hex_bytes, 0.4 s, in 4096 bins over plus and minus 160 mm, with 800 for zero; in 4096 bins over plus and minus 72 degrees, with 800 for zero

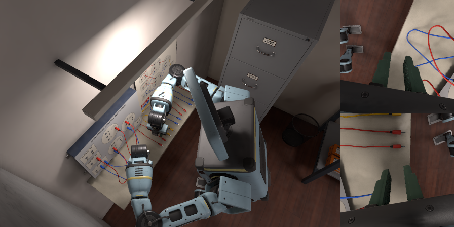R -58 1150 592, 3 100 9, 93 1 -36, 22. L -143 1133 364, -5 99 -10, -92 -1 39, 22. Base. Camera 1346, 1 84 54, 100 -1 0

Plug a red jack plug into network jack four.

83F8B18AF7AF7D8BAECBB69A71586A84A7E4513CC5800800800
